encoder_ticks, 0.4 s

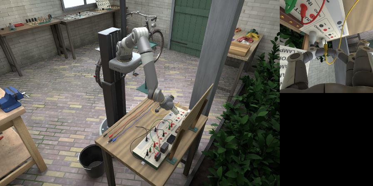R joints 33 52 -2 93 41 66 123, 647 -168 146, 36 59 -72, -80 59 8, 5, tips 0 -17 158, 30 106 171, 0 11 160, -30 94 176. Torso joints 889. Base. Camera 973 -1177 1039, -43 68 -59, 84 54 1
2424,2639,2029,3102,2509,2798,3446,5,0,-17,158,30,106,171,0,11,160,-30,94,176,889,0,0,2048

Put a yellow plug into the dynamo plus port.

2457,2733,2098,3090,2627,2764,3373,0,0,-7,152,30,108,170,0,-4,151,-30,95,176,889,0,0,2048
